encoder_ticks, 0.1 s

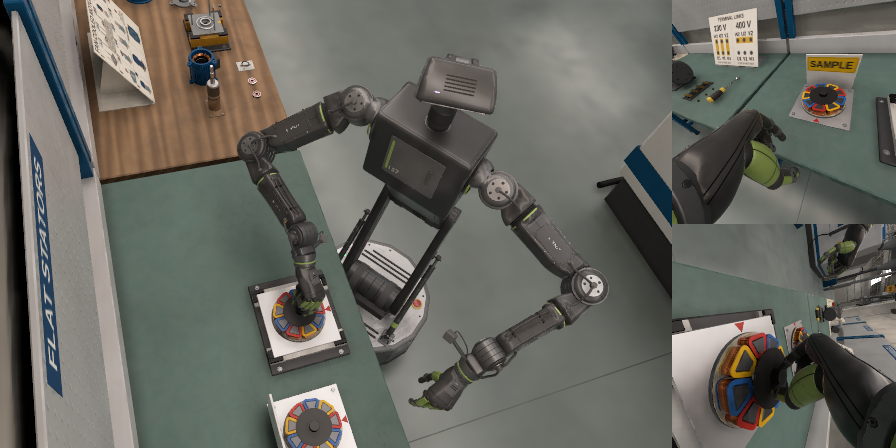R joints 53 40 -79 110 35 -44 -13, 480 -54 92, 53 -8 -85, 16 99 0, 13, tips 16 26 124, 15 64 125, 7 45 63, -10 43 56, -22 41 51. L joints 49 76 -67 103 74 -32 43, 496 330 143, 5 -42 -90, -99 -10 0, 29, tips 15 -16 125, 15 -77 125, 6 -43 74, -10 -40 66, -21 -39 60. Torso joints 467. Base. Camera 1048 243 1551, -50 -22 -84, -57 81 12
2648,2503,1149,3295,2448,1553,1898,13,16,26,124,15,64,125,7,45,63,-10,43,56,-22,41,51,2609,2912,1287,3215,2885,1685,2534,29,15,-16,125,15,-77,125,6,-43,74,-10,-40,66,-21,-39,60,467,0,0,2048

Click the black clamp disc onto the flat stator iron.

2650,2502,1137,3287,2440,1564,1905,0,15,34,123,16,56,123,7,45,64,-10,43,56,-21,41,52,2609,2912,1287,3214,2886,1684,2533,29,15,-16,125,15,-77,125,6,-43,74,-10,-40,66,-21,-39,60,467,0,0,2048
